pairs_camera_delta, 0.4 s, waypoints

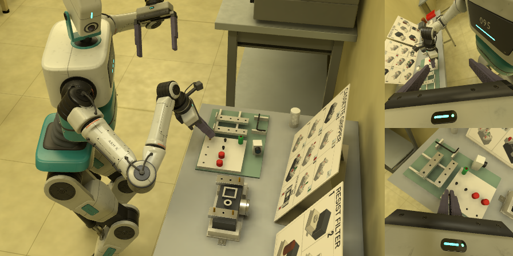R 64 19 1864, 55 53 64, 25 63 -74, 4. L -127 -279 1878, 6 98 -18, -92 12 37, 128. Base. Camera 1269, -2 -76 -65

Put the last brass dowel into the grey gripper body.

R: position x=+5 y=-5 z=-62 rotation rx=+0.1 ry=+3.8 rz=+3.1 grip=-4 | L: position x=+0 y=+0 z=+0 | base forward=+0 left=+0 turn_left=+0.0
